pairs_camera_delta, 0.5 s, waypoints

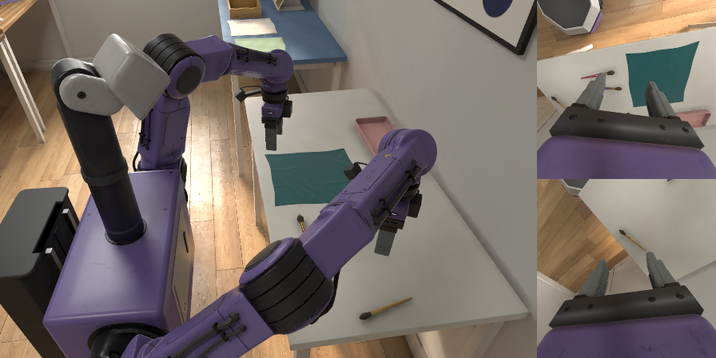R 237 114 811, 1 76 65, 34 -61 71, 67. L 17 -115 1121, 1 77 64, 22 -63 75, 70. Base. Camera 893, -1 -77 -64

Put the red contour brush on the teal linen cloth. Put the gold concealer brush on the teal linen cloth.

R: position x=+30 y=+60 z=+62 rotation rx=+2.3 ry=+45.8 rz=+37.5 grip=-12 | L: position x=+54 y=+132 z=+10 rotation rx=+0.6 ry=+32.3 rz=+26.8 grip=-16
